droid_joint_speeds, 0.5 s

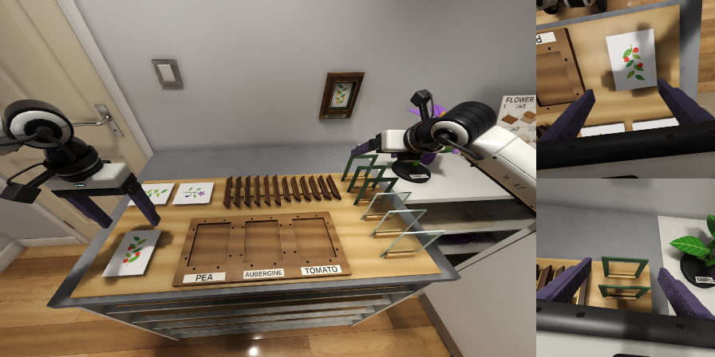R joints 59 54 -47 103 -132 74 -142, 636 -313 172, 70 1 -72, 2 -100 0, 116. L joints 123 73 -123 114 -82 85 -136, 393 360 117, 0 -1 -100, -9 100 -1, 110. Torso joints 386. Base. Head 3 43. Camera 153 4 501, 73 3 -68, 4 -100 0

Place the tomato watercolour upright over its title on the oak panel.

[0.00, 0.00, 0.00, 0.00, 0.00, 0.00, 0.00, 0.09, -0.29, 0.10, 0.05, -0.01, -0.21, -0.15, -0.05, 0.14, 0.000, 0.000, 0.000, 0.000, 0.00, 0.00]
